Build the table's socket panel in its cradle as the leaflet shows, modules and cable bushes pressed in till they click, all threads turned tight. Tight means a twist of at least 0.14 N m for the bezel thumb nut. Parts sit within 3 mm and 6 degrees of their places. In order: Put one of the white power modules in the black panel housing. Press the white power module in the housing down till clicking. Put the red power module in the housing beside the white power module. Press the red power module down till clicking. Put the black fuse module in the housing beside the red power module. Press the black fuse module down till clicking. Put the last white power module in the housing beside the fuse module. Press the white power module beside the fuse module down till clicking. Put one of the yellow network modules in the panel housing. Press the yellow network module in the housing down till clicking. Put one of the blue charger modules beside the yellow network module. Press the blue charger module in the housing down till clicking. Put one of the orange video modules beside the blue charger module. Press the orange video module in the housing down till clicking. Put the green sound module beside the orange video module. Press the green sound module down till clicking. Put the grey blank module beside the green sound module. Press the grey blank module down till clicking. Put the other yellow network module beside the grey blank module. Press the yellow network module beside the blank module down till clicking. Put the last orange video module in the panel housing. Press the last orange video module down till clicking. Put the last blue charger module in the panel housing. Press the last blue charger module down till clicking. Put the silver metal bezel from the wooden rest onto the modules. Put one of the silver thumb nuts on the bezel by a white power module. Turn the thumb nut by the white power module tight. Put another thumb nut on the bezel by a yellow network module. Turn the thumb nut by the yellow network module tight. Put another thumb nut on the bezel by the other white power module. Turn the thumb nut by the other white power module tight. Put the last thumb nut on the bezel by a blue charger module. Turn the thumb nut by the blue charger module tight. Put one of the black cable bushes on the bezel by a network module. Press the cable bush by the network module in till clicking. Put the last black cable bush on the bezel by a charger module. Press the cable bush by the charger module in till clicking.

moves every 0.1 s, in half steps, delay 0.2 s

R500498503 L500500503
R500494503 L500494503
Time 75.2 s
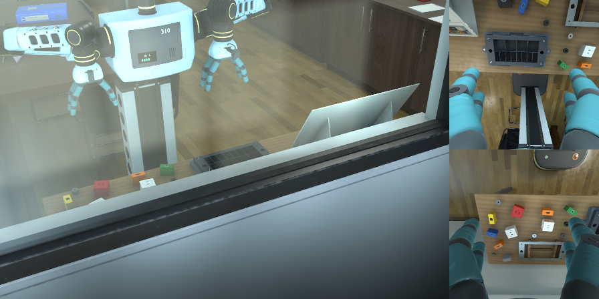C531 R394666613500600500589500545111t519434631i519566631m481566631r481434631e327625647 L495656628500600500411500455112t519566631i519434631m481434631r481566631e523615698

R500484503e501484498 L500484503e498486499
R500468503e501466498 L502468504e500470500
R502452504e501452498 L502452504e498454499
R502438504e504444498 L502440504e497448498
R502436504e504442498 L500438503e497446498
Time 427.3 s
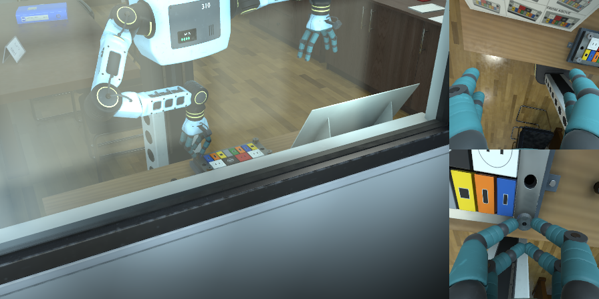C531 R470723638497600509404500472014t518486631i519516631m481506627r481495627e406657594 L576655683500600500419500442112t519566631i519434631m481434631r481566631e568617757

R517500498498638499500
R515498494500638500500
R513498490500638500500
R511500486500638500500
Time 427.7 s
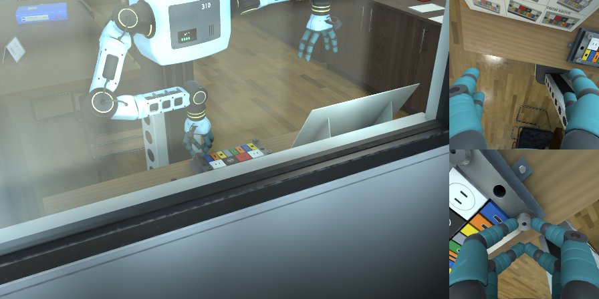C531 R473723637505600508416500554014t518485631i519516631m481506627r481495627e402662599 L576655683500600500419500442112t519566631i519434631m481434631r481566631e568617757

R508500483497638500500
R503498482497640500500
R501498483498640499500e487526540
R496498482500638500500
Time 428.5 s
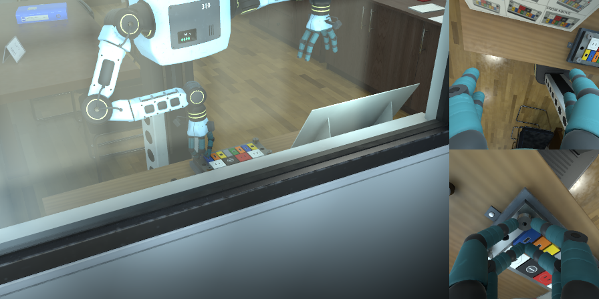C531 R475723631508600496549500587014t518486631i519516631m481506627r481495627e396671614 L576655683500600500419500442112t519566631i519434631m481434631r481566631e568618757

hold
hold
Rt501512495i499482493m500491496r500508496
R499496502t500504499i500494498m500497499r500503499
R499496502500492500500t500499500i500501500m500501500r500499500
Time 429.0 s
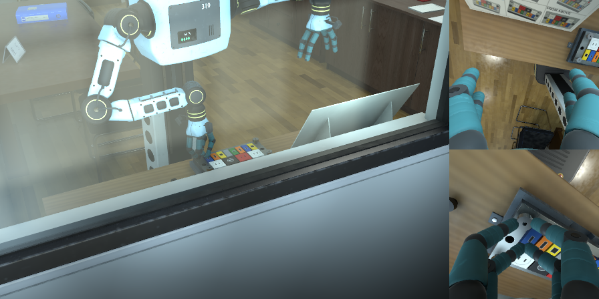C531 R474723631508600495554500584014t518486631i519516631m481506627r481495627e396672614 L576655683500600500419500442112t519566631i519434631m481434631r481566631e568617757

R499496504500478500500t500497500i500503500m500503500r500497500
R501496511500438500500t500495500i500505500m500505500r500495500
R502496517500400500500t500494500i500506500m500509502r500490502
R501498518500372500500t500496500i500502500m500510503r500489503
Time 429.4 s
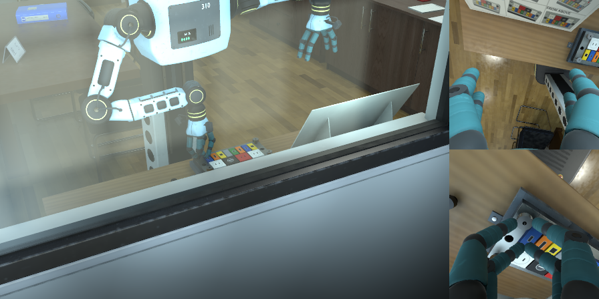C531 R475723631508600496547500588019t518483631i519519631m481509627r481493628e397671613 L576655683500600500419500442112t519566631i519434631m481434631r481566631e568617757

R497500518500362500500m500509503r500490503
R491500518502360501500
R485498519502360501500m500504501r500496501
R485498516502360501500
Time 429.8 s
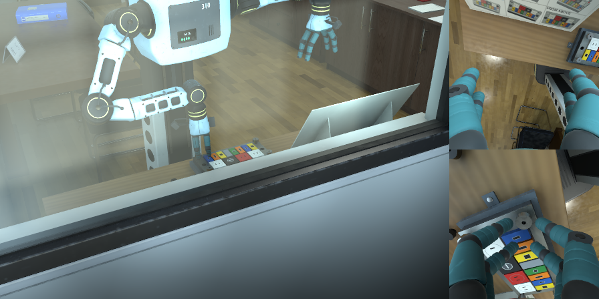C531 R475723634509600502473501596027t518478631i519522631m481518630r481482630e399666605 L576655683500600500419500442112t519566631i519434631m481434631r481566631e568617757

R482498514500360500500
R480500510500360500500r500499500
R478500506503360500500
R477500500502360501500
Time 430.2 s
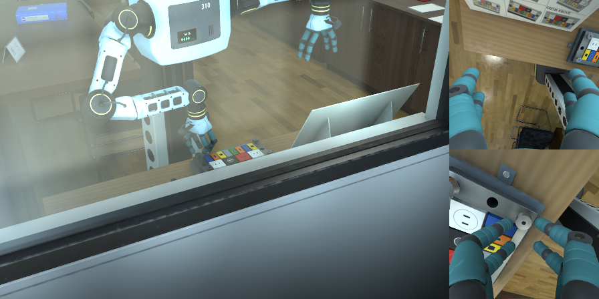C531 R473722637504600507409500542027t518478631i519522631m481521631r481479631e403661598 L576655683500600500419500442112t519566631i519434631m481434631r481566631e568618757

R478498496502360501500
R479498491500360500500
R481498488500360500500
R484498485502360501500e530462470
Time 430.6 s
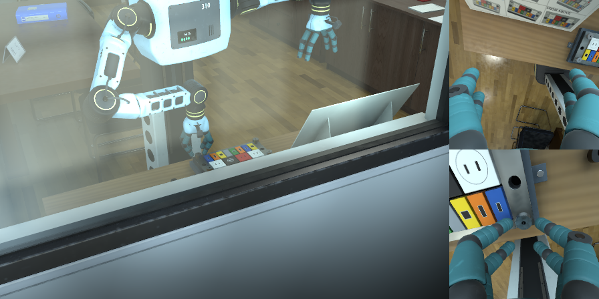C531 R468722637495600507414500448027t518478631i519522631m481521631r481479631e407656593 L576655683500600500419500442112t519566631i519434631m481434631r481566631e568618757

R489498481502360501500e533460470
R493500480502362501500
R496500479500362500500
R500500480500360500500
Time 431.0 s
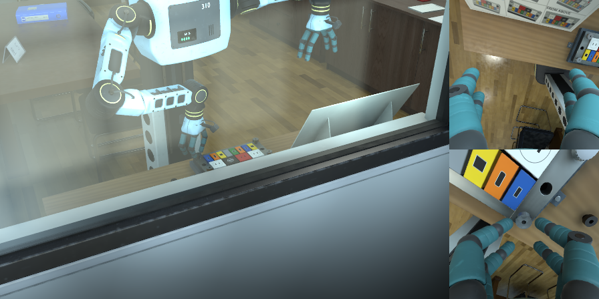C531 R466722634491600501484500401027t518478631i519522631m481521631r481479631e412649588 L576655683500600500419500442112t519566631i519434631m481434631r481566631e568617757

R505498481500360500500
R511498483500360500500
R513498487502360501500
R516498489502360501500
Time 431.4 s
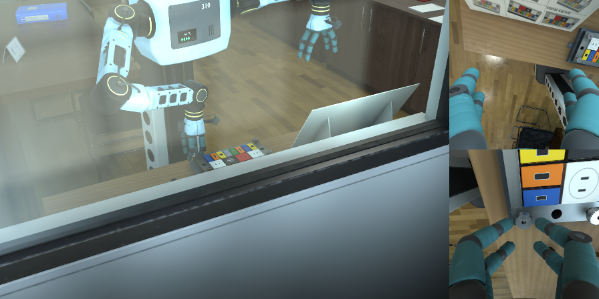C531 R467722631493600495556500417027t518478631i519521631m481521631r481479631e418643584 L576655683500600500419500442112t519566631i519434631m481434631r481566631e568617757

R518498493500360500500
R517498498500360500500
R519500502500360500500
R518502506500362500500
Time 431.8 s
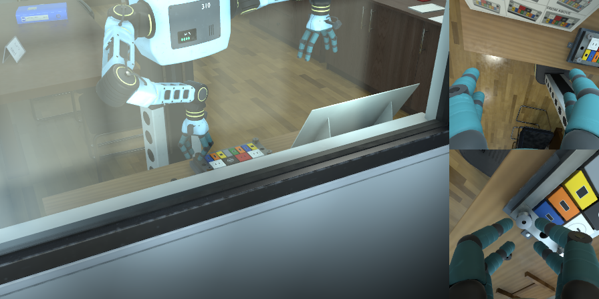C531 R470722629499600491599500489027t518478631i519521631m481521631r481479631e425635582 L576655683500600500419500442112t519566631i519434631m481434631r481566631e568617757

R516504509500372500500
R508502506500412500500
R502500504500456500500
R499500502500486500500
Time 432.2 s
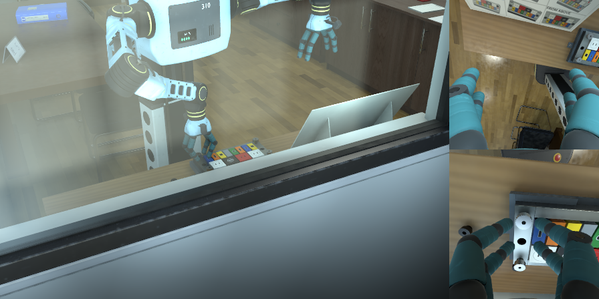C531 R474723630506600493576500565027t518478631i519521631m481521631r481479631e432628581 L576655683500600500419500442112t519566631i519434631m481434631r481566631e568617757

hold
hold
Rt500505500i500494500m500496500r500505500
R497502500
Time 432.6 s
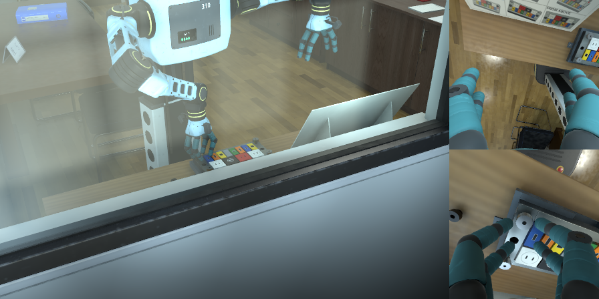C531 R474723630507600494568500573027t518478631i519521631m481521631r481479631e433627581 L576655683500600500419500442112t519566631i519434631m481434631r481566631e568617757

R497502500500504500500t500505500i500494500m500496500
R497502500500510500500t500505500i500499500m500496500r500505500
R496500499500518500500t500501500m500496500r500505500
R494500498500532500500m500496500
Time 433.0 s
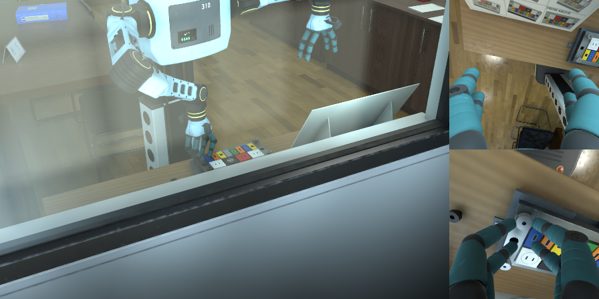C531 R474723630506600494570500572018t518483632i519517632m481517631r481484631e432628581 L576655683500600500419500442112t519566631i519434631m481434631r481566631e568617757

R489500494500564500500t500506498i500490497m500494498r500506498
R485500493500596500500t500512495i500481492m500487494r500513493
R481500495500616500500t500517493i500475489m500481491r500519490
R480500497500624500500i500477489m500485492r500515492
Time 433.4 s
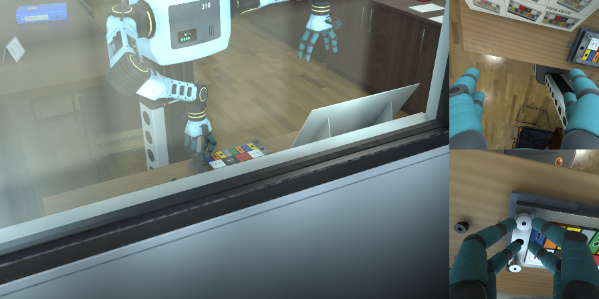C531 R472723629503600492594500535014t518485631i519515631m481508628r481494628e429631581 L576655683500600500419500442112t519566631i519434631m481434631r481566631e568618757

R479498501500626500500i500477489m500488494
R479498504498626499500
R480498507498626499500
R481498511498626499500
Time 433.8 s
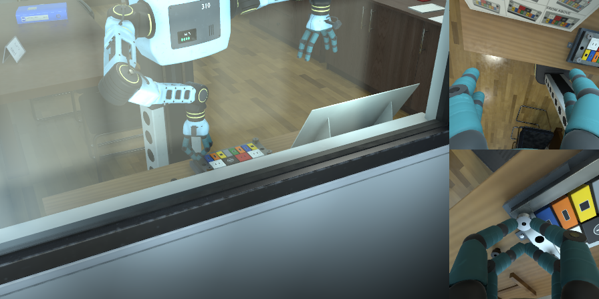C531 R469723629497600492595501469014t518485631i519515631m481506627r481495627e422638583 L576655683500600500419500442112t519566631i519434631m481434631r481566631e568618757

R485498513500626500500
R488500516500626500500
R491498518500626500500
R494498518498620499500
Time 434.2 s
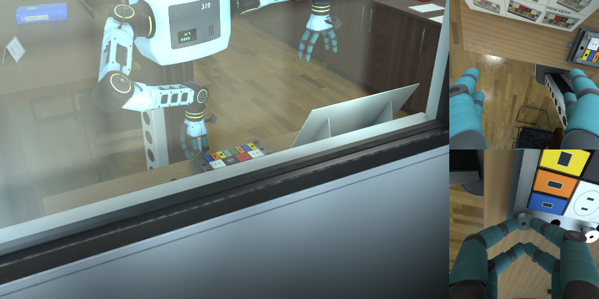C531 R467723631492600496546500411014t518485631i519515631m481506627r481495627e416645585 L576655683500600500419500442112t519566631i519434631m481434631r481566631e568618757

R496498512498584499500
hold
Rt501513495i500480491m500491496r500509496
R497498500501502498500t501512495i500482492m500494497r500506497
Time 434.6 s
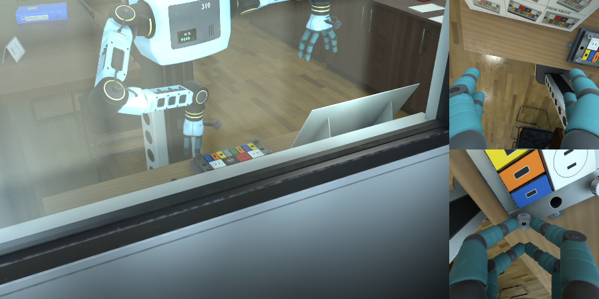C531 R466723634491600500492500400014t518485631i519515631m481506627r481495627e413649588 L576655683500600500419500442112t519566631i519434631m481434631r481566631e568617757

Rt501513495i500480491m500491496r500509496
Rt500515494i500478490m500489495r500511495
Rt500512496i500482493m500491496r500509496
Rt500504499i500494498m500497499r500503499
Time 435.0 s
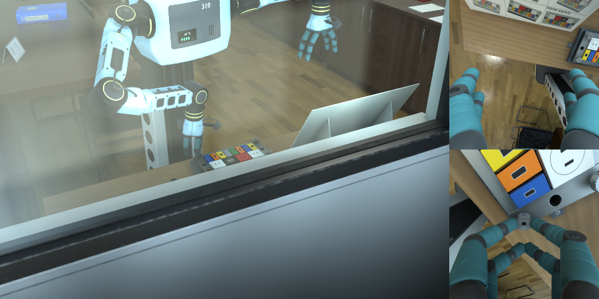C531 R466723634491600501491500400014t518485631i519515631m481506628r481495628e412649588 L576655683500600500419500442112t519566631i519434631m481434631r481566631e568617757

R497496500t500499500i500501500m500501500r500499500
R498496499500494500500t500497500i500503500m500503500r500497500
R497496498500482500500t500495500i500505500m500505500r500495500
R498498496500462500500t500494500i500505500m500509502r500490502
R499498492500446500500t500497500m500510503r500489503
R500498490500434500500i500502500m500509503r500490503
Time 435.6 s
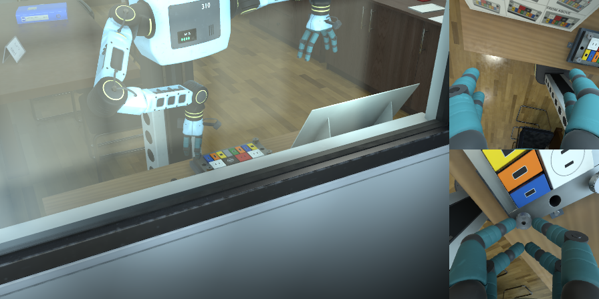C531 R466723633491600501498500400022t518480631i519519631m481510628r481491628e413648587 L576655683500600500419500442112t519566631i519434631m481434631r481566631e568617757

R501498488500426500500
R503502490500406500500r500496501
R507504488500394500500m500502500
R507506490500418500500
